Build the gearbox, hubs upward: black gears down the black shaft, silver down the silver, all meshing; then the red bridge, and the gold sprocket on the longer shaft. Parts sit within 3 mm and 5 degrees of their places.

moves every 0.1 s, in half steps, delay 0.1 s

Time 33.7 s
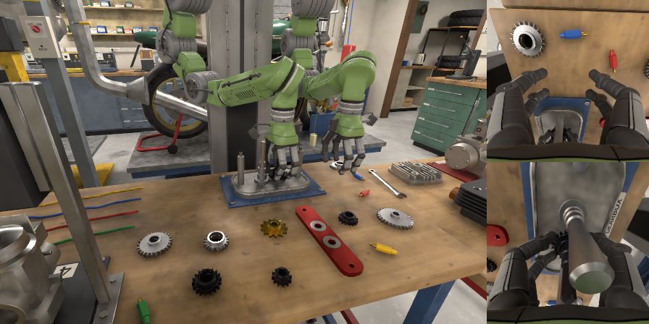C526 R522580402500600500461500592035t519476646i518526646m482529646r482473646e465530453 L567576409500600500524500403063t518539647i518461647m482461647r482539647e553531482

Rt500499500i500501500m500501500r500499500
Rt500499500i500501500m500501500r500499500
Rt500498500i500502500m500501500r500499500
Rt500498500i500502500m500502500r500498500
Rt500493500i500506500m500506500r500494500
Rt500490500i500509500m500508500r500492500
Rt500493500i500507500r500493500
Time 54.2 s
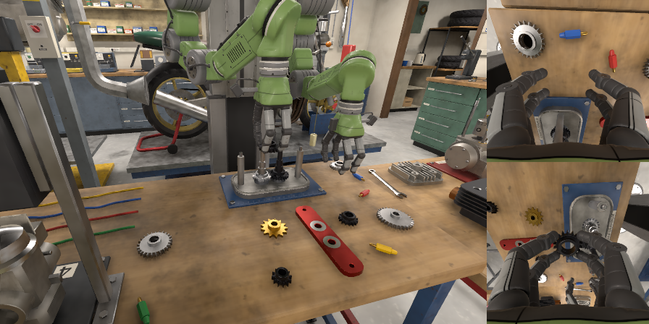C526 R514550386500600499477501597027t519479646i518522647m482522646r482478646e469514444 L567576409500600500524500403063t518539647i518461647m482461647r482539647e553531483

R539512578
R527524556
R513526531
R504520513
R499512504
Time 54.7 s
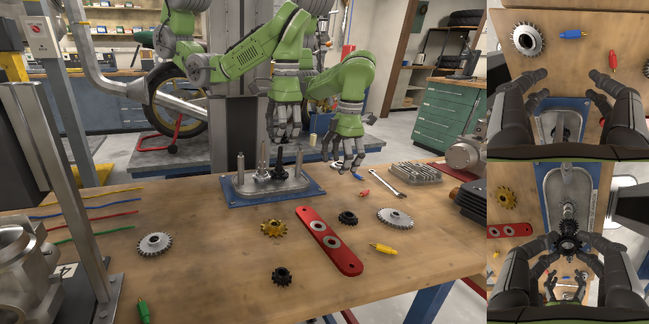C526 R522554402500600499477501597027t519479646i518522647m482522646r482478646e468517450 L567576409500600500524500403063t518539647i518461647m482461647r482539647e553531483

hold
R500502502
R500500502
hold
hold
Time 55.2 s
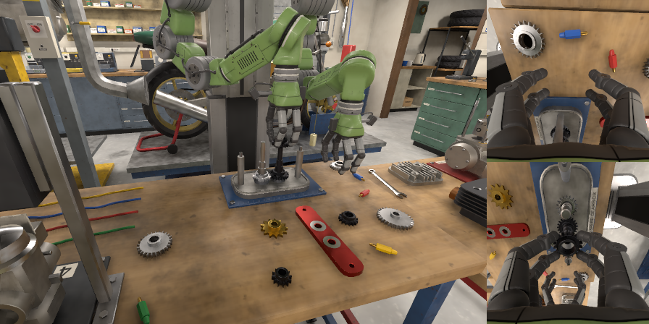C526 R522556402500600500477500597027t519479646i518522647m482522646r482478646e468519451 L567576409500600500524500403063t518539647i518461647m482461647r482539647e553531483

R500508502
R500520500i501481493m501488497r501514496
R498538500e493512505 Le500502500
R498552502
R499554504i501481493m501488496r501514496
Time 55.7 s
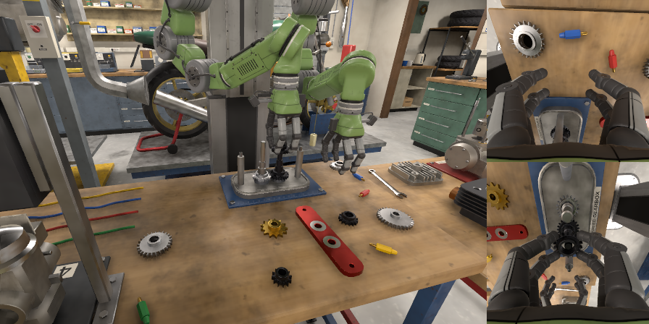C526 R522562402500600500477500597027t519479646i518522647m482522646r482478646e467521451 L567576409500600500524500403063t518539647i518461647m482461647r482539647e553531483

R500546502
R498534502t499512495i501481493m501488496r501514495
R498524502
R500518502
R500516502
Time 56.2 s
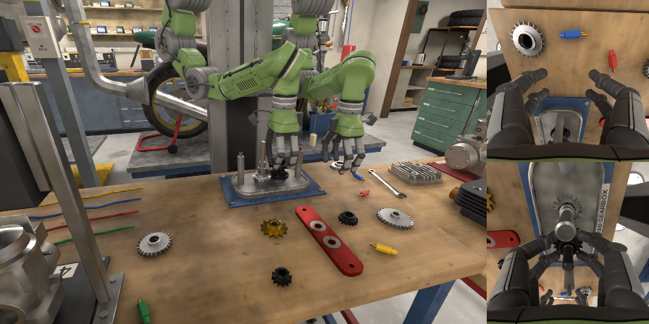C526 R522572402500600500477500597027t519479646i518522647m482522646r482479646e466526452 L567576409500600500524500403063t518539647i518461647m482461647r482539647e553531483

R500512502
R500510502
hold
Rt499511496i501481493m501488496r501513496
Ri501481493m501487496r501513496
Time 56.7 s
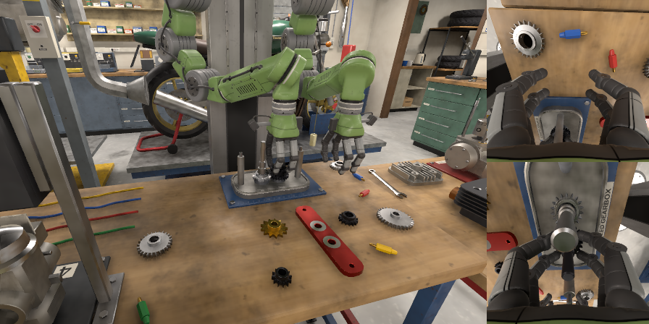C526 R522575402500600500477500597027t519479646i518522647m482522646r482479646e466528452 L567576409500600500524500403063t518539647i518461647m482461647r482539647e553531483

Ri501481493m501488496r501513496
R500502502t500509497i501485495m501491497r501510497
Rt500503499i500495499m500497499r500504499
Rt500499500i500501500m500501500r500499500
Rt500499500i500501500m500501500r500499500
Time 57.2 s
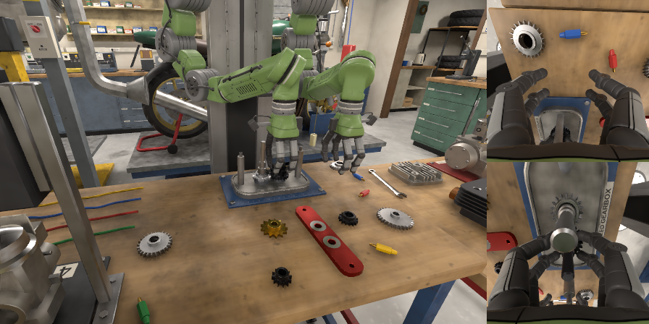C526 R522575402500600500477500597029t519478646i518523647m482523646r482478646e466528452 L567576409500600500524500403063t518539647i518461647m482461647r482539647e553531483

Rt500498500i500502500m500502500r500498500
Rt500498500i500502500m500502500r500498500
Rt499494500i500507500m500506500r500494500
Rt499492500i500508500m500508500r500492500
Rt499492500i500507499m500507500r500493500
R498498502t500497500i500502499m500503500r500497500
Rt500500501i500499500
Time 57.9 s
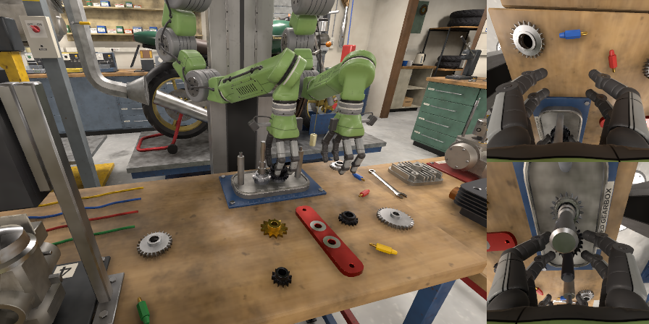C526 R523575402500600500477500597047t518469646i518531647m482531646r482469646e466528452 L567576409500600500524500403063t518539647i518461647m482461647r482539647e553531483

Rm500499500r500501500
Rt500501500
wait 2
R500486502 L504498511500498500500
R500476502 L508498522500496500500
R500480502 L507500518500496500500
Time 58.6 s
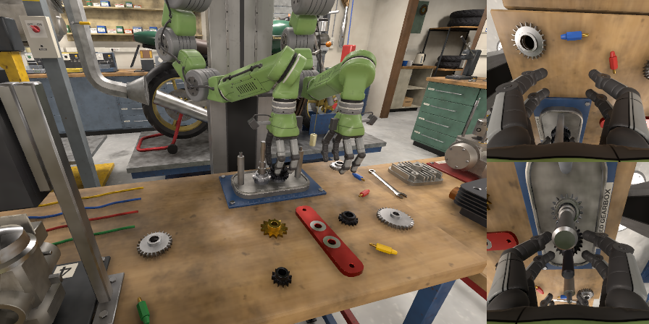C526 R522573402500600500477500597045t518469646i518530647m482531646r482469646e466528452 L567576410500600500525500403063t518539647i518461647m482461647r482539647e553531483

Le500516500
Re500498500 L500500502
hold
R500494502t500497500i500503500m500503500r500497500 L501498504
R498468502t500492500i500509500m500508500r500491500 L513500531500494500500
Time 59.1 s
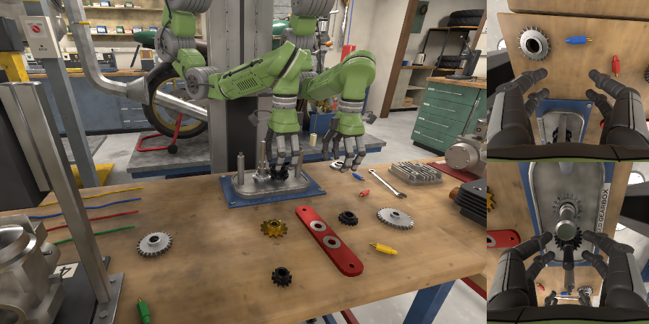C526 R522572402500600500477500597046t518469646i518530647m482531646r482469646e466526452 L568576411500600500526500403063t518539647i518461647m482461647r482539647e553532485

R496430499t500489500i500512500m500511500r500488500 L528498560500488500500
R489410494 L537498576500484500500
R499498504 L499498504500500500500
hold
hold
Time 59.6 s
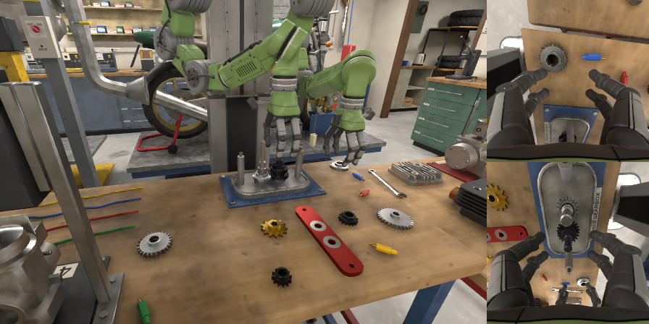C526 R522564403500600500477500597069t518458646i518542647m482542646r482458646e467521451 L571576418499600499530499405063t518539647i518461647m482461647r482539647e550532492

hold
R498502502
hold
Le500508498
hold
